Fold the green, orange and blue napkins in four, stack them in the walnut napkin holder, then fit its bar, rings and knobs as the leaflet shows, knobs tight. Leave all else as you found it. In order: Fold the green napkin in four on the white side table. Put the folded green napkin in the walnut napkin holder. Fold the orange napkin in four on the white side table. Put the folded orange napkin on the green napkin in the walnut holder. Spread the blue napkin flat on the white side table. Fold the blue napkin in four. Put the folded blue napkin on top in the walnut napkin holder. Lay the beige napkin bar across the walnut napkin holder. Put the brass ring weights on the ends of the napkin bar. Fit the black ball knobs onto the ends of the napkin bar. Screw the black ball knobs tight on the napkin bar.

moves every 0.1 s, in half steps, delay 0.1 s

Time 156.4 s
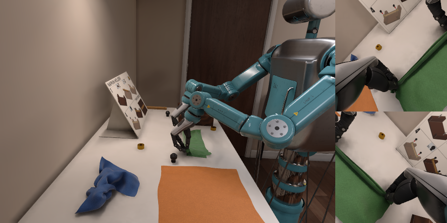C518 R524603503526597499403526495000t513538624i517550625m504549625e593561549 L523603449526597499596474491000t514464626i521452625m504453626e588562400

Rm501495497 Lt503476492
Rt504509496i503493497m500503499 Lt502486495i500502499m500498499
Rt503492500i503511501m500512500 Lt501505499i500484502m500485501
Rt502480500i502525500m500523500 Lt501519499i500472501m500475500
Rt501477501i501524501m500520501 Lt501523499i499472500m500477500
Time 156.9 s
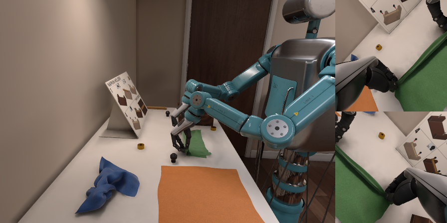C518 R524603504526597500403526496003t515536624i520554625m504555624e593561549 L523603449526597499596474491003t515464625i521446626m504445626e588562400

Rt500483500i501519499m500515500 Lt500517500i500482499m500486499
Rt500493500i501508499m500509500 Li500493499m500491499
Lt500501500m500495500
Ri500501500
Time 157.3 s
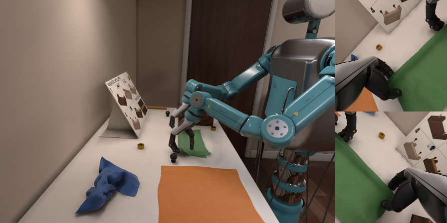C518 R524603504526597500403526495045t515516624i521577625m504576625e593561549 L523603449526597499596474491046t515484625i521423625m504424625e588562400

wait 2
R500498500 L500498500
hold
R500496500 L500496500
R500494500 L500494500
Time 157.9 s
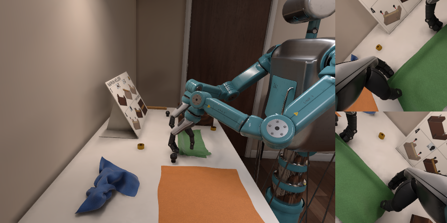C518 R524603504526597499403526495046t515516624i521577625m504577625e593561549 L523603449526597499596474491046t515484625i521423625m504423625e588561400

R500486500 L500486500
R500480498500498500500 L502480502500504500500
R499474494498488502500 L507474507502512502500
R495470485496478502500 L515470514504522502500
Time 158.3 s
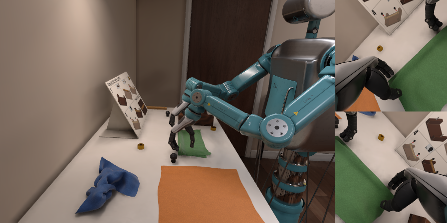C518 R524600503525597500403525495046t515516624i521577625m504577625e592561549 L523600450526597499596474490046t515484625i521423625m504423625e587561399

R492472477496466504500 L526472523506534505500
R491478467493454507500 L535478530505546507500
R492482463493442509500 L543486536507556507500
R492488459491438509500 L544488541509562507500
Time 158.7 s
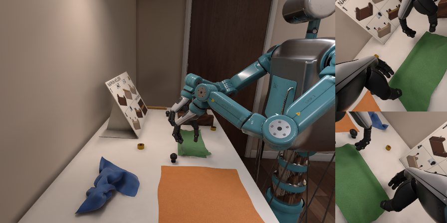C518 R522594498521598503408521466046t515516624i521577625m504577625e589557549 L529594455521598496590479461046t515484625i521423625m504423625e589561395

R492492459491436509500 L542490540509564509500
R498494460491436509500 L538494542509566509500
R504496460491436509500 L530498541509566507500
R510500459491436509500 L524502541509564507500
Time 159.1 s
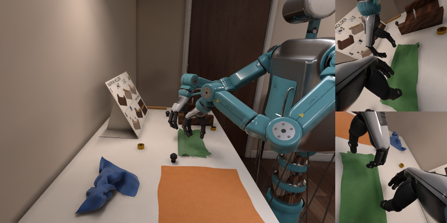C518 R521593490513599505429513430046t515516624i521577625m504577625e587555548 L537592463513599494567487427046t515484625i521423625m504423625e590562394

R514504457491436509500 L520504540509564509500
R518506460491436509500 L518504540509562509500
R517506466491442507500 L515504536507556507500
R513504471493452507500 L511504529505548507500
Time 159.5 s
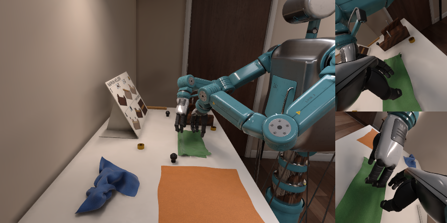C518 R523593481505600503469504405046t515516624i521577625m504577625e584553543 L541593471504600497526496404046t515484625i521423625m504423625e587560396

R510502477495464506500 L508504521506536505500
R507502487498476504500 L507502513504522502500
R503502494 L503500506502510502500
hold
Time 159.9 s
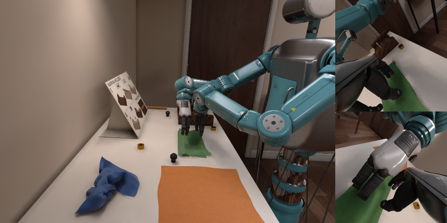C518 R525594476500600500496500400046t515516624i521577625m504577625e582552539 L543594476500600500499500400046t515484625i521423625m504423625e585558399

R500500500
hold
L498502500
R498508500500498500500 L496508502
R494518501 L494518501
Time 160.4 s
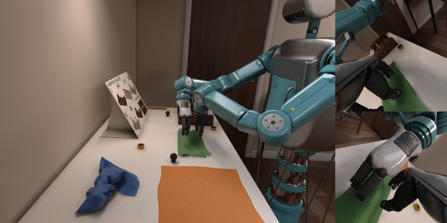C518 R525594476500600500497500400046t515516624i521577625m504577625e582551539 L543594477500600500498500400046t515484625i521423625m504423625e585558400

R492530501500498500500 L494530503500498500500
R492538501500496500500 L492538503500496500500
R494542499 L494542501
R494538499 L496540500500498500500
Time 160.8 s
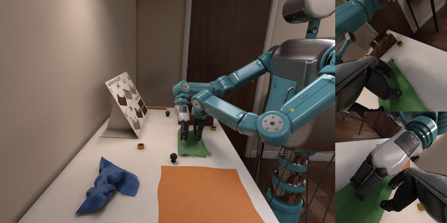C518 R524601476500600500500500400046t515516624i521577625m504577625e582552536 L541601477500600500500500400046t515484625i521423625m504423625e586560401

R498530500 L498530500
R498520502 L498520500
R500514502 L500512502
R500512502 L500512500
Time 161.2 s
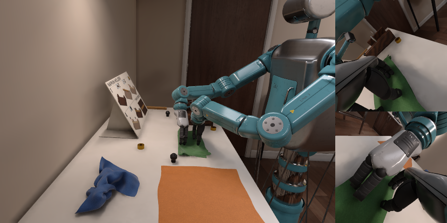C518 R523606476500600500500500400046t515516624i521577625m504577625e582552533 L541606477500600500500500400046t515484625i521423625m504423625e587561402

R500514502
Rm500501501
Rt500501500 Li500498500
hold
Rt500503500i500498500m500498501 Lt500495499i500502500m500502500
Rt500505500i500495500m500496500 Lt500494500i500504500m500505500
Rm500495500
R500514502500500498500t500505500i500496500m500495500 Lt500495500i500504500m500505500
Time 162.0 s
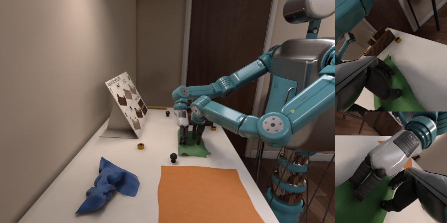C518 R523606476499600500500500400043t515516624i521574625m504574625e582552533 L541606478499600501500501400041t515482624i521425625m504426625e587561403

Rt500505500i500496500m500496500 Li500504500m500505500
Ri500496500m500496500 Lt501495500i500504500m500505500
Rt500505500i500496500m500496500 Lm500505500
R502514502t500505500i500496500m500496500 Lt501496500i500503500m500505500
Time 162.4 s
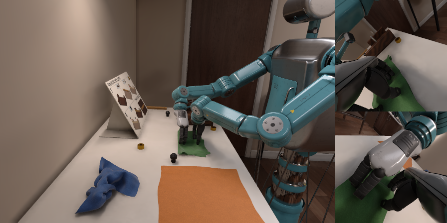C518 R523606476500600500500500400037t515518625i521570625m504570625e582552533 L541606478499600500500500400034t514479624i521429625m504431625e587561403

Rt500506500i500496500m500496500 Lt501495500i500503500m500505500
Ri500496500m500496500 Li500503500m500505500
Rt500506499i500496500m500496500 Lt500495500i500503501m500505500
Rt500507499i500496500m500496500 Lt500495500i500503501m500505500
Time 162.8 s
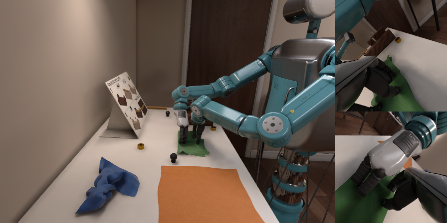C518 R523606476500600500500500400029t515520625i521566625m504565625e582552533 L541606478499600500500500400026t515476624i521433625m504437625e587561403

Rt500506500i500496500m500496500 Lt500495500i500504500m500505500
Ri500496500m500496500 Lt500495500i500505500m500505500
Rt500504500i500496500m500496500 Lt500495500i500506500m500505500
Rt500505500i500496500m500496500 Lt501495500m500505500
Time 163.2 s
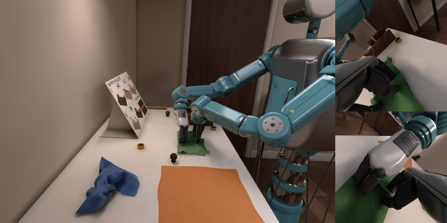C518 R523606476500600500500500400021t515525624i521561625m504560625e582552533 L541606478500600501500501400017t515472625i521436625m504442625e587561403

Rt500506500i500496500m500496500 Lt501494500i500505500m500505500
Ri500496500m500496500 Lt501494500i500506500m500505500
Rt501500500i500495500m500496500 Lt500493500i500506500m500506500
Rt500499500i500495500m500495500 Lt500497499i500506499m500506499
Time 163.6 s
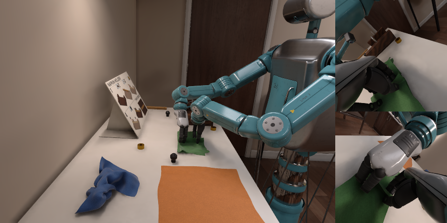C518 R523606476500600500500500400013t515528625i521557625m504556625e582552533 L541606478499600501500501400008t515468625i521442626m504447626e587561403

Ri500495500m500495500 Li500507499m500506499
Ri500495500m500495500 Li500507499m500501499
Ri500494499m500495500
Rt500504500i500497499m500499500 Li500506498
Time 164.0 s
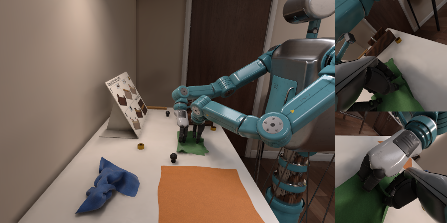C518 R523606476500600500500500400010t515527625i521552626m504551625e582552533 L541606478499600501500501400005t514469625i521447626m504451626e587561403

Rt501511498i499495498m500498499 Lt502491498i500504498m501504499
Rt501517496i499492497m500497498 Lt502484496i499507497m501506498
Rt502521494i499490495m501495497 Lt503479494i499510496m501508497
Ri499489495
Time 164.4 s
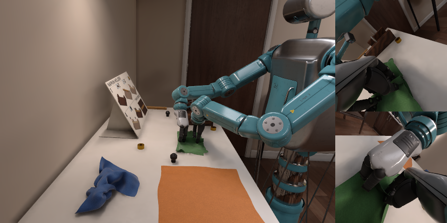C518 R523606476500600500500500400003t515531624i521548625m504549625e582552533 L541606478499600501500501400000t513466624i521451625m504451625e587561403

Rm501494498 Lt503482494
Lt503481494m500508497
hold
R502512502
R502506502m500495497 L500506496i497510496
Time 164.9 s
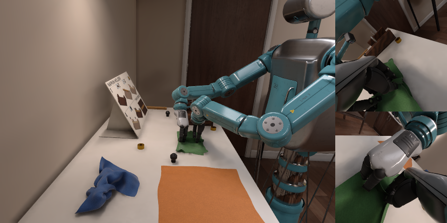C518 R523606476499600500500500400001t515531624i521548625m505548625e582552533 L541606478499600501500501400000t513465625i522452625m504452626e587561403

R500498502t502518494 L500498496
R500482500 L500482498
R500464498 L500466500t504480493i500511495
R500456496 L500456502m501508496
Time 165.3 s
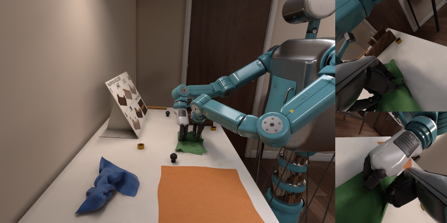C518 R523603476500600500500500400001t515532624i521548624m504549625e582552534 L541603478500600500500500400000t512465625i520451625m504452626e587561402

R498460496 L500458502
R500470498 L500468502
R500480498 L500480502
R500490498 L502490502
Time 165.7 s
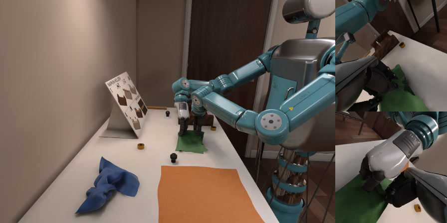C518 R523595475500600500500500400001t515532624i521548624m504549625e581550535 L541595478500600500500500400000t513465625i523453625m504452626e584558402

R500496498
L500500500
hold
R500500500 L500500500
R500492500 L500492500
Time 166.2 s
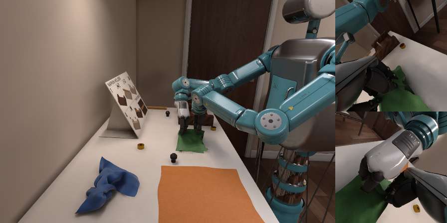C518 R523595475500600500500500400001t515532624i521548624m504549625e580550535 L541595478500600500500500400000t513465625i523453625m504452626e584558402

R500478500 L500478500
R498460500 L500460500
R498444500 L500444498
R496432498500504500500e487472511 L499432494498504500500
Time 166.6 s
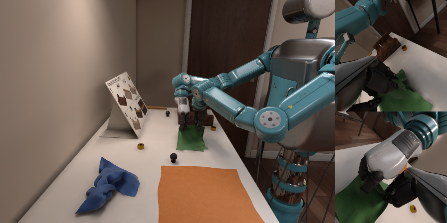C518 R523588475500600500500500400001t515532624i521548624m504549625e580548536 L541588478500600500500500400000t513465625i523453625m504452626e583557402

R493426493498510500500 L497426486496510500500
R487428489494520501500 L490426475494520499500
R482432482490528501500 L485432464490528501500
R478438476488536503500 L480438454488538501500e464436496
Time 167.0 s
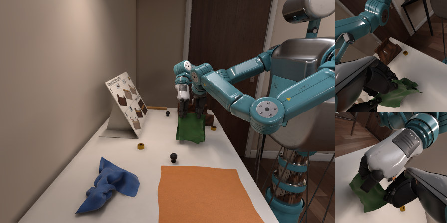C518 R521573473499600497489497401001t515533624i521548625m504549625e577543538 L539573474499600497490497401000t513465625i523453624m504451626e578549401

R477444472486544503500 L475444445486544503500e463424492
R477450472485548505500 L472450441483546504500e468424495
R477454470485548507500 L472452439485548505500e474426497
R479458468485548509500 L472456439485548507500e478428498
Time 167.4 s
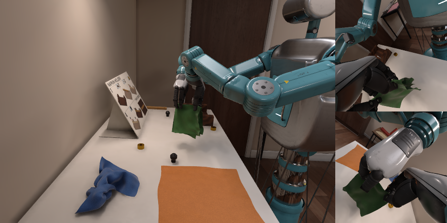C518 R516561467494599488459487410001t515533624i521548625m504549625e577543538 L534561462494599488459486410000t513465625i523453624m504451626e571534400

R481462468485550509500 L468462439485548509500e484430496
R481470466487550511500 L468468439487550509500e488432495
R483476466489548511500 L468474439487550511500e493436491
R487480469491544511500t502517495 L469480445489544511500e497442490
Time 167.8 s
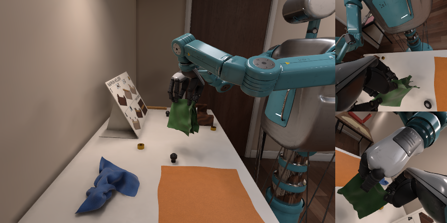C518 R511553459482597482431475432001t515533624i521548625m504549625e578545535 L526553449482597483431475432000t513465625i523453624m504451626e567519399

R489482473491538511500 L472484453491536509500e501452490
R492490481493528509500 L481488468493526507500e501466494
R495496487497518506500 L488494479495518506500e503480492
Ri499489496m500493497 L493498489
